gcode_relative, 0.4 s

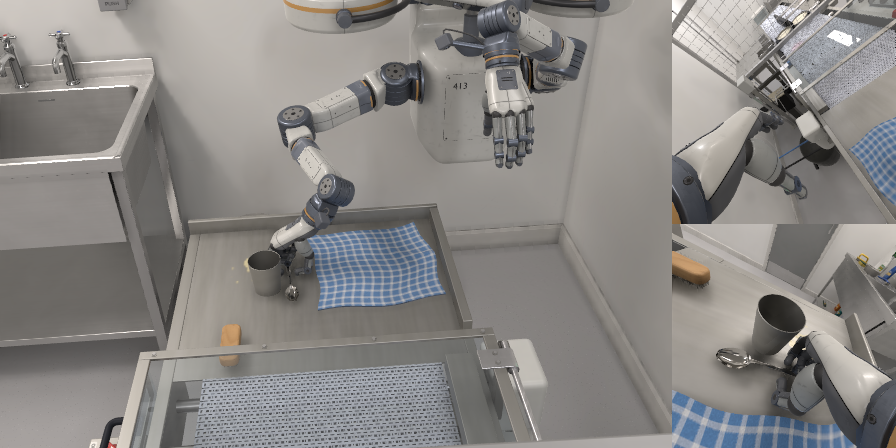R 456 -462 895, 20 -3 -98, -14 -99 1, 11, tips 18 28 106, 17 66 108, 7 44 74, -10 40 66, -22 39 59. L 528 -58 1227, 0 0 -100, -100 0 0, 96, tips 15 12 123, 21 -106 124, 4 -106 125, -13 -107 122, -28 -104 102. Camera 1611 -376 1837, -82 2 -58, 5 100 -5

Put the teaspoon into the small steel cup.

T1 G91 G1 X-0.2 Y-0.3 Z-0.5 A0.0 B0.0 C0.0 S4.9
T1 M100 (thumb) -0.2 4.1 -0.5
T1 M100 (index) 1.2 -5.0 -0.3
